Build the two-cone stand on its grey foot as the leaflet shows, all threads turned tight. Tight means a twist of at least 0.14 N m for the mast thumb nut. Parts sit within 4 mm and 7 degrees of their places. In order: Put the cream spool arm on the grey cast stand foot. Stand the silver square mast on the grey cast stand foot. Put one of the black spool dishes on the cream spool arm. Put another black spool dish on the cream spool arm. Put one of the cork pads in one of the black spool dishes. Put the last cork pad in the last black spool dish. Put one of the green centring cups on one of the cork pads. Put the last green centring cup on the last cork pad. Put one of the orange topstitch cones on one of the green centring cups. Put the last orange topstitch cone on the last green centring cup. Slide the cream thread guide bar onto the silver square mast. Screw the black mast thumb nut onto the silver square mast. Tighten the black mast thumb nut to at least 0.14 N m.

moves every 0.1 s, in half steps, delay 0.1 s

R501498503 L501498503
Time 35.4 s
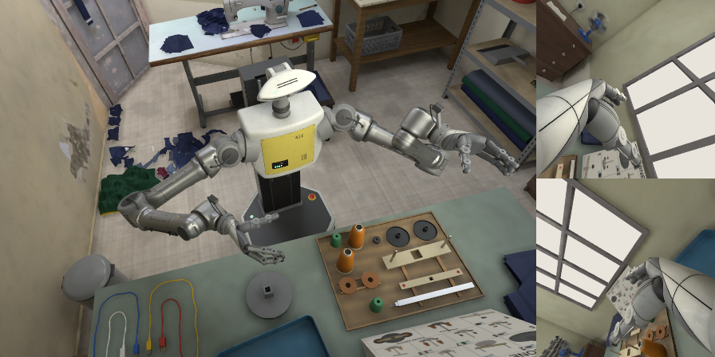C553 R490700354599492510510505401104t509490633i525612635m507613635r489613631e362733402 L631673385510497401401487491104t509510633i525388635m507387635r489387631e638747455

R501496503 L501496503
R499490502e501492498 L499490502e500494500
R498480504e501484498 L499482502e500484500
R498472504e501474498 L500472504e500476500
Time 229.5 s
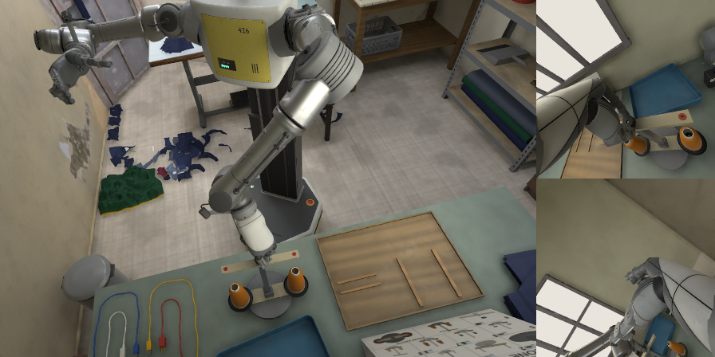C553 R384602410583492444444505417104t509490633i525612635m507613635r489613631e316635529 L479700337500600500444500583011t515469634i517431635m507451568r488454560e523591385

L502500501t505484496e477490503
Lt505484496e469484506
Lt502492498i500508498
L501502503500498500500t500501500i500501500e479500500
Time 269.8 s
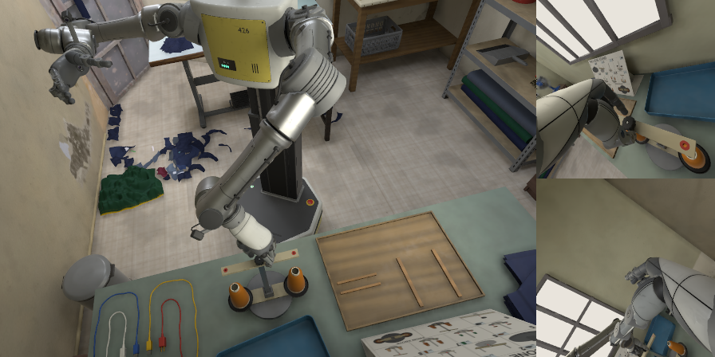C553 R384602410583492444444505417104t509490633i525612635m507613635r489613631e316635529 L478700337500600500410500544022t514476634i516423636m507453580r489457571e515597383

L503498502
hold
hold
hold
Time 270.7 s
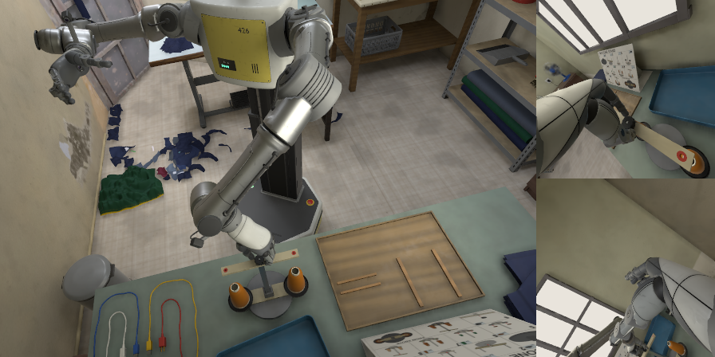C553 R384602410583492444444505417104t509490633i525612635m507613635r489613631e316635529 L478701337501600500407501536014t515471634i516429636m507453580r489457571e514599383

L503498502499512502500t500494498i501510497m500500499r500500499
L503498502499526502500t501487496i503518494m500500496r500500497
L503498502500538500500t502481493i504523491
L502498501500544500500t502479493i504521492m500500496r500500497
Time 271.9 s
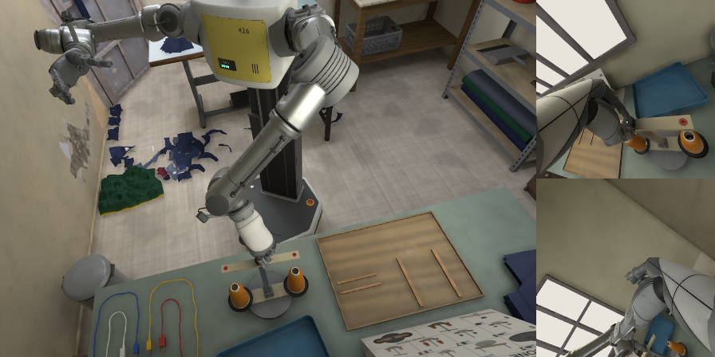C553 R384602410583492444444505417104t509490633i525612635m507613635r489613631e316635529 L478701337501600500438501578010t515469634i516431636m507453571r489455562e521592384

Lt502479493
Lt502479493r499498499
Lt502479493
Lt502479494
Lt502480494
Lt502479494
L503496502t502479493
Lt502479493
Lt502479493
Lt501479493
Lt501480494
Lt501490497i502512497
Lt500499500i500501500
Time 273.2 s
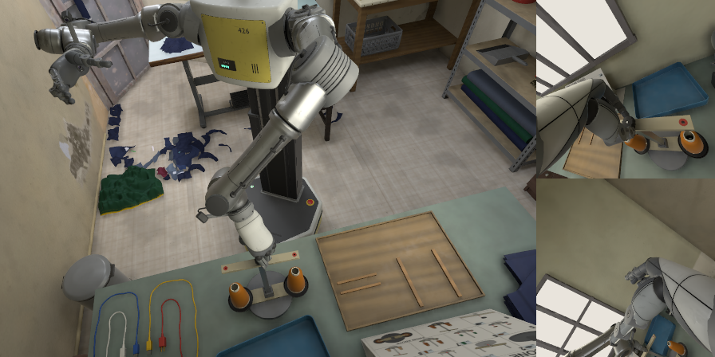C553 R384602410583492444444505417104t509490633i525612635m507613635r489613631e316635529 L478701337501600500438500578011t515468634i516431636m507452568r488453560e521592384

Lt500501500i500499500
hold
Lt500501500
Li500500499
Lt499504499i500495499m500500501
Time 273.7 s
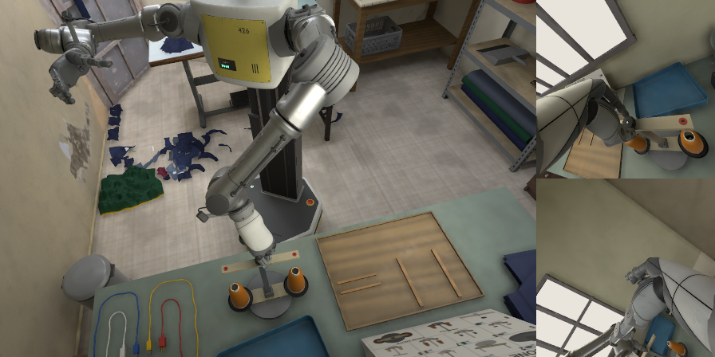C553 R384602410583492444444505417104t509490633i525612635m507613635r489613631e316635529 L478700337501600500438500579014t515471634i516429636m507452568r488453560e521592384

Lt499506499i500493499m500500502r500502505
Lt499504500i500495500m500502508r500501505
Lt500501500i500499500m499501509r500501506
Lm499501508r501501506
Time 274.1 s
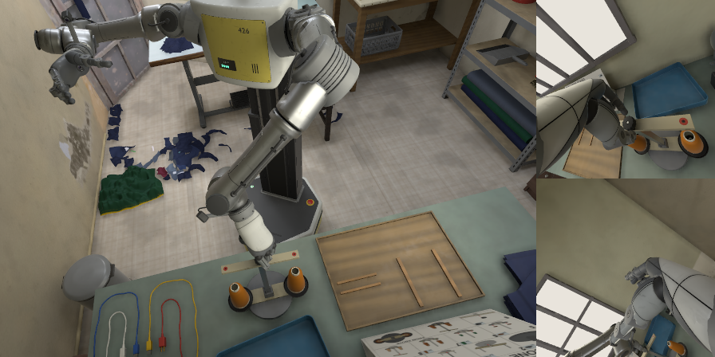C553 R384602410583492444444505417104t509490633i525612635m507613635r489613631e316635529 L478700337501600500438500579022t514476634i516423635m507452571r489455564e521592384

Lt500499500m500500502
Lm500500502r500502504
Lm500500502r500501502
hold
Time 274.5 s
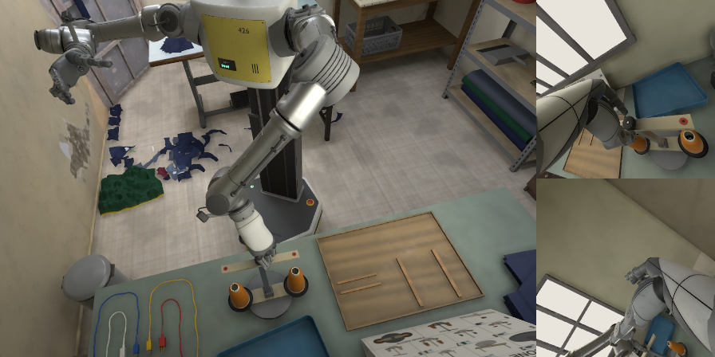C553 R384602410583492444444505417104t509490633i525612635m507613635r489613631e316635529 L478700337501600500438500579020t514475634i516423635m507454578r489456571e521592384

hold
Lm500499501
hold
L502500501
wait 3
Lt500501500i500499500
L503498502499496502500
L503498502499494502500
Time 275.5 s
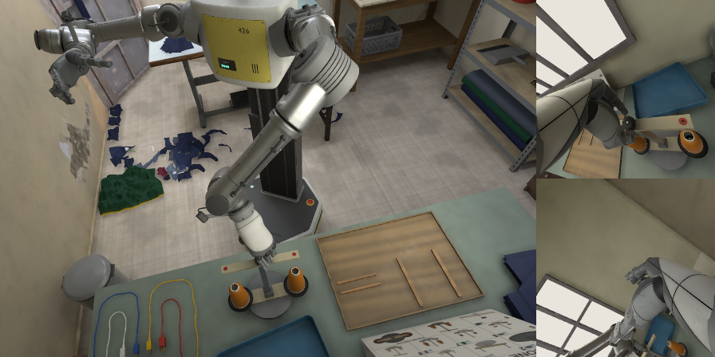C553 R384602410583492444444505417104t509490633i525612635m507613635r489613631e316635529 L478700337501600500438500579021t514475634i516422635m507453580r489457571e521592384

L503498502500490500500
L503500502500482500500
L502500501500472500500i500501500
L502500501500448500500
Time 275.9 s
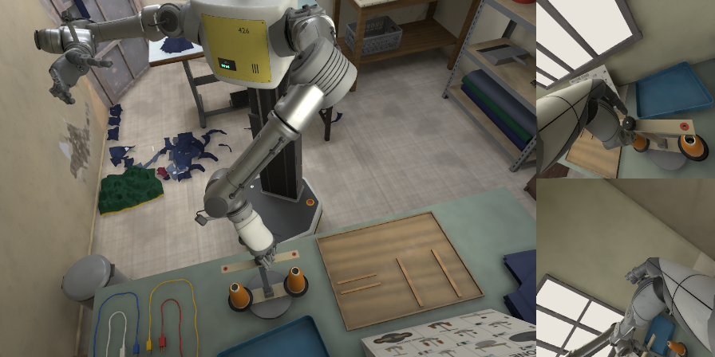C553 R384602410583492444444505417104t509490633i525612635m507613635r489613631e316635529 L478700337500600500430500572022t514476634i516422635m507453580r489457571e520593384

L503498502500432500500
L502498501500450500500
hold
hold
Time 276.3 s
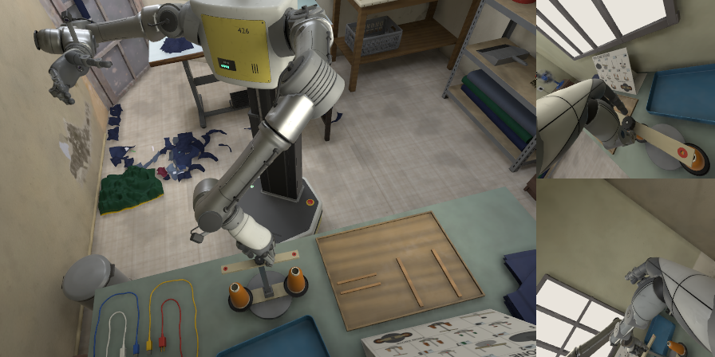C553 R384602410583492444444506417104t509490633i525612635m507613635r489613631e316635529 L478701336500600500409500543022t514476634i516423635m507453580r489457571e515598383

L504498505500500500500
Lt500499500i500501500
Lt501496500i500504500
L500498500500502500500t501492500i500508500
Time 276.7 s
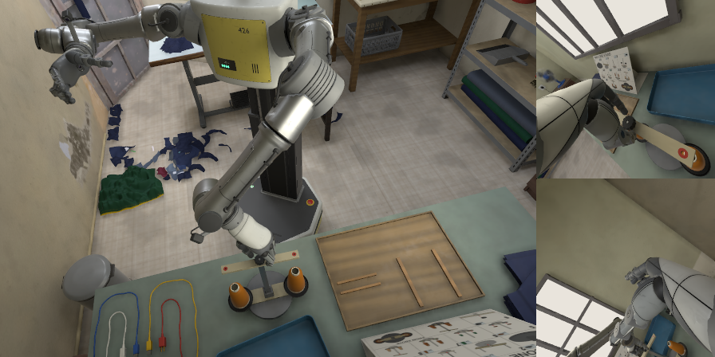C553 R384602410583492444444505417104t509490633i525612635m507613635r489613631e316635529 L478700337500600500409500542021t514475634i516423635m507453580r489457571e515598383

L503498499500504500500t501490500i500510500
L502498501500506500500t502490500i501511500
L503498502500508500500t500498499i501503499
L503500502500514500500t501491497i502510496m500500497r500500497
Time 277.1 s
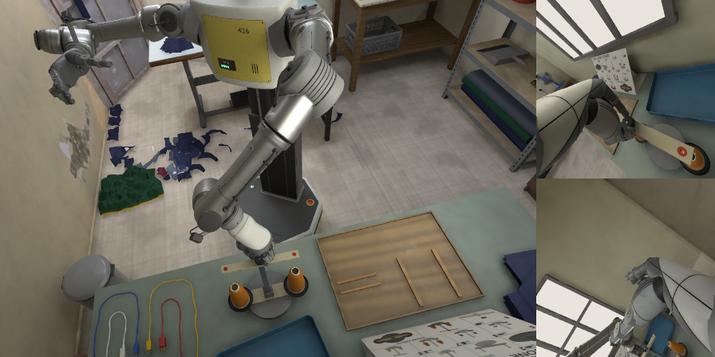C553 R384602410583492444444505417104t509490633i525612635m507613635r489613631e316635529 L478700337501600500411501545011t515469635i516429637m507453580r489457571e515598383

L503500502500528500500t501483494i502518493
L503498502499542502500t501482494i502518494m500500496r500500497
L503498502499548502500t502480494i503519494m500500497r500500497e520478504
L503498502500546500500t501481494m500500497r500500497
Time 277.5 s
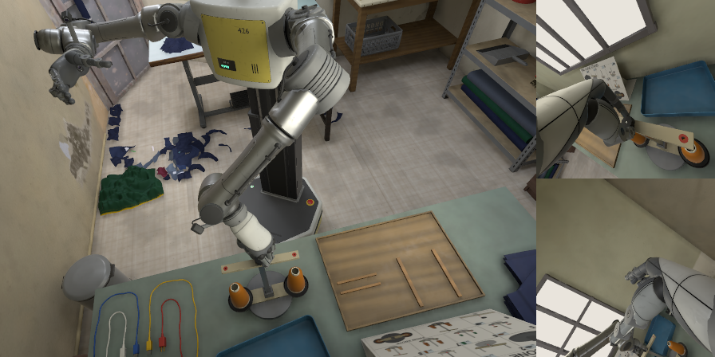C553 R384602410583492444444505417104t509490633i525612635m507613635r489613631e316635529 L478701337500600500423500564010t516468634i516430635m507453576r489456568e517596383

L503498502500532500500t501481495i503520494m500500497r500500497
L503498502t501482494m500500497r500499497
Lt501482494m500500497r500499497
Lt501482494m500500497r500499497
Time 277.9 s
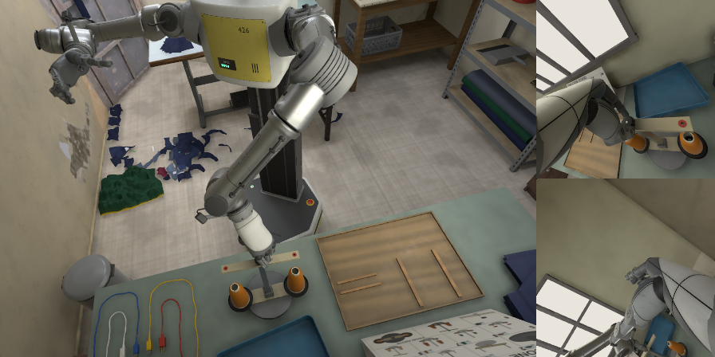C553 R384602410583492444444505417104t509490633i525612635m507613635r489613631e316635529 L478701337501600500436500577010t516467634i516430635m507452573r489456564e520592384

Lt501482494m500500497
Lt501482494m500500497r500499498
Lt501482494m500499498
Lt501482494m500499498r500498499
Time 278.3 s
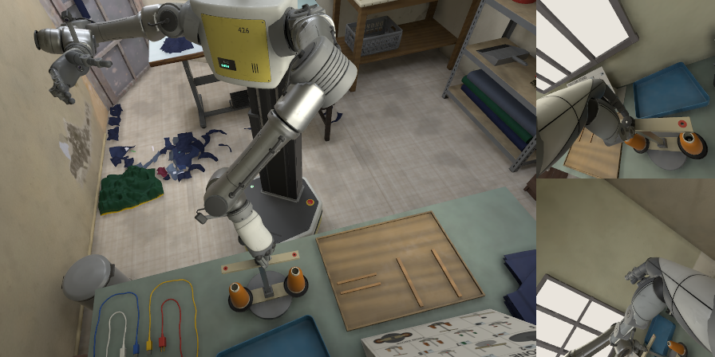C553 R384602410583492444444505417104t509490633i525612635m507613635r489613631e316635529 L478701337501600500435500576010t516467634i516430635m507452569r489455561e520592384

Lt501487496i503516495m500499499r500499500
Lt500495499i501505499m500501500r500500501
Lt500501500i500499500m500501501
Lr500501500
hold
Lt500501500i500499500
